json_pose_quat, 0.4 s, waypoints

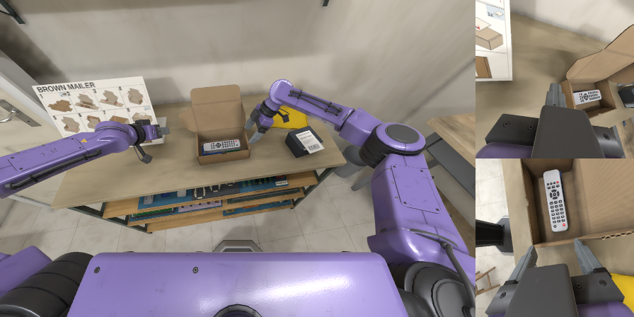R 589 -54 964, -9 45 -89, 98 19 0, 75. L 565 292 1008, 70 -32 -64, -14 -94 31, 0. Base. Head 0 57. Camera 121 1 1496, 54 0 -84, 0 -100 0
{"right": {"position": [0.589, -0.054, 0.964], "rotation": [0.182, -0.620, -0.749, -0.148], "gripper": 0.075}, "left": {"position": [0.565, 0.292, 1.008], "rotation": [0.174, 0.905, -0.002, 0.389], "gripper": 0.000}, "base": [0.000, 0.000, 0.000], "head": [0.000, 1.001]}

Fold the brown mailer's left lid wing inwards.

{"right": {"position": [0.594, -0.055, 0.938], "rotation": [0.179, -0.625, -0.745, -0.150]}, "left": {"position": [0.604, 0.283, 1.000], "rotation": [0.179, 0.914, 0.001, 0.364]}, "head": [0.002, 0.999]}
